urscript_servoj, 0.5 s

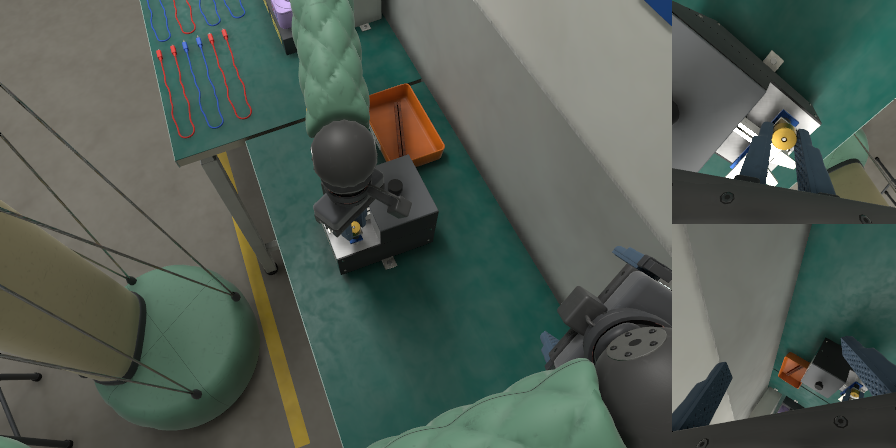R joints 38 29 -18 88 66 -91 66, 898 -269 329, 22 56 -80, -61 -56 -56, 110. L joints 78 21 -111 102 -108 68 -140, 649 -48 129, 0 0 -100, -72 -70 0, 23. Torso joints 915. Base. Camera 666 -416 836, -6 47 -88, 99 -6 -10
servoj([0.6616, 0.4981, -0.3102, 1.5404, 1.1472, -1.5968, 1.1538]) # right
rq_move(0) # right
servoj([1.3561, 0.3740, -1.9412, 1.7775, -1.8865, 1.1839, -2.4390]) # left
rq_move(203) # left
set_torso([0.915])
set_base([0.000, 0.000, 0.0000])

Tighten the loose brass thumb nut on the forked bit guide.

servoj([0.6611, 0.4985, -0.3098, 1.5414, 1.1475, -1.5970, 1.1541]) # right
servoj([1.3527, 0.3752, -1.9370, 1.7790, -1.8944, 1.1854, -2.4030]) # left
rq_move(175) # left
set_base([0.000, 0.000, -0.0002])
